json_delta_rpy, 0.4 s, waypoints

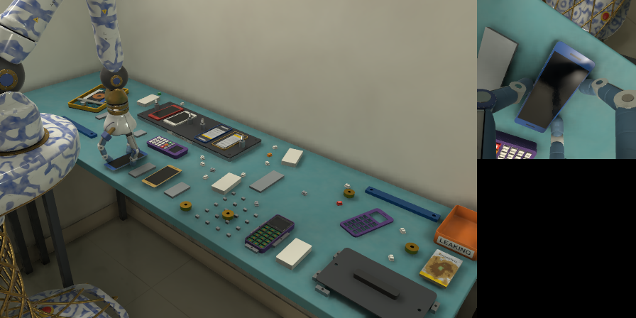R 342 -37 815, 0 0 -100, 3 100 0, 63, tips 0 -41 147, 34 20 146, -33 20 146. Base. Camera -365 -1036 1516, 67 53 -51, 63 -77 2

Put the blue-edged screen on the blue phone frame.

{"arm": {"position": {"x": 0.1, "y": 0.1, "z": 7.9}, "grip": 0.34, "thumb": {"thumb_x": 0.0, "thumb_y": 3.9, "thumb_z": -1.0}, "index": {"index_x": -0.7, "index_y": -3.3, "index_z": 0.1}, "middle": {"middle_x": 0.8, "middle_y": -3.2, "middle_z": -0.2}}, "base": {"forward": 0.1, "left": -0.1, "turn_left": 0.0}}
